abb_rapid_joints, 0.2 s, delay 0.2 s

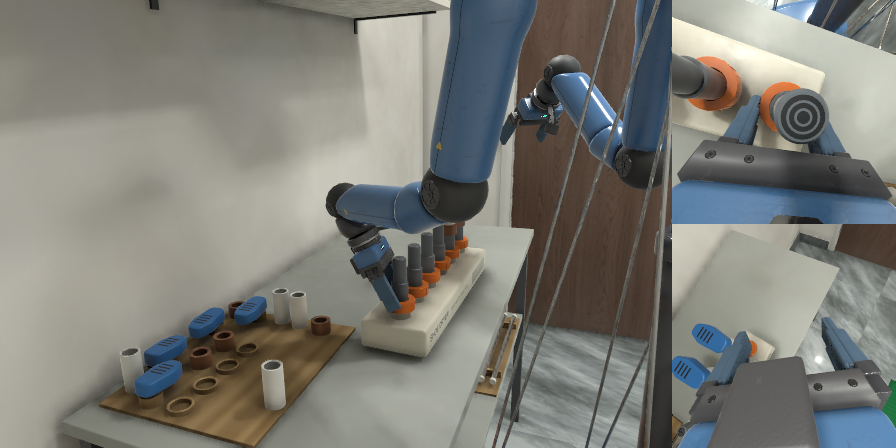R joints 24 -3 131 0 -83 0, 489 -398 370, 65 -29 -71, -40 -91 0, 94. L joints -4 6 77 17 -105 41, 386 130 102, -37 -26 -89, -59 81 1, 58. Torso joints 824. Base. Camera -384 793 542, 80 -54 -27, -57 -82 -5
T_ROB_R: MoveAbsJ [24.1,-3.4,130.9,0.1,-82.5,-0.2], vmax, fine, tool0;
T_ROB_R: g_MoveTo 94.0;
T_ROB_L: MoveAbsJ [-3.9,6.4,77.3,17.4,-104.7,41.4], vmax, fine, tool0;
T_ROB_L: g_MoveTo 58.3;
Set_torso [824.4];
Set_base [0.0,0.0,0.0];

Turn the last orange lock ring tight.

T_ROB_R: MoveAbsJ [24.1,-3.4,130.9,0.2,-82.6,-0.3], vmax, fine, tool0;
T_ROB_L: MoveAbsJ [-4.7,7.1,76.4,16.4,-105.1,37.6], vmax, fine, tool0;
T_ROB_L: g_MoveTo 72.9;
Set_base [0.0,-0.1,0.0];
